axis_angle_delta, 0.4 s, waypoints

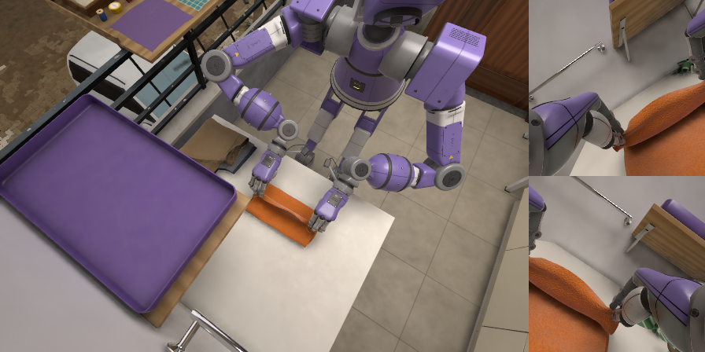R 506 -89 878, 49 3 -87, 87 -1 49, 0, tips 13 41 124, 21 56 127, 4 48 124, -13 47 121. L 506 110 878, 49 -4 -87, -87 1 -49, 0, tips 15 -38 126, 20 -52 126, 4 -53 127, -13 -47 122. Base. Camera 761 106 1739, -33 -23 -92, -55 83 -1

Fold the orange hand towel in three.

right position: -2.6 0.1 -2.4; rotation: -0.01 -1.00 0.01 5.1; thumb: 0.4 1.6 -0.6; index: -0.1 -1.4 -0.6; middle: 0.0 -0.1 -0.1; ring: 0.0 0.1 0.0
left position: -2.5 0.1 -2.3; rotation: -0.07 -1.00 0.01 5.1; thumb: 0.2 -2.3 -0.9; index: 0.0 1.2 -0.5; middle: 0.1 0.8 -0.4; ring: 0.0 0.0 0.0
base: 0.0 0.0 0.0
